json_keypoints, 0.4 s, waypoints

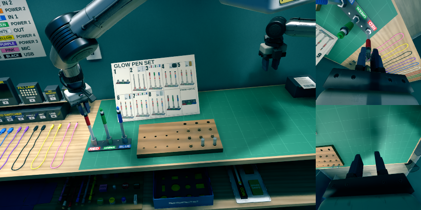R 210 -260 249, 0 0 -100, -39 -92 0, 32. L 446 531 205, 0 0 -100, -14 99 0, 15. Base. Camera -465 608 770, 75 -34 -56, -47 -88 -9
{"right": {"points": [209.7, -260.1, 368.8, 219.9, -236.1, 248.7, 199.5, -284.3, 248.8]}, "left": {"points": [446.1, 530.8, 324.9, 443.9, 548.2, 204.9, 448.8, 513.2, 204.9]}, "base": [0.0, 0.0, 0.000]}

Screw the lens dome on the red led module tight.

{"right": {"points": [209.9, -260.2, 368.6, 220.0, -236.2, 248.6, 199.6, -284.4, 248.6]}, "left": {"points": [446.6, 530.5, 325.0, 444.2, 553.4, 205.0, 449.4, 507.4, 205.0]}, "base": [-0.1, -0.1, 0.000]}
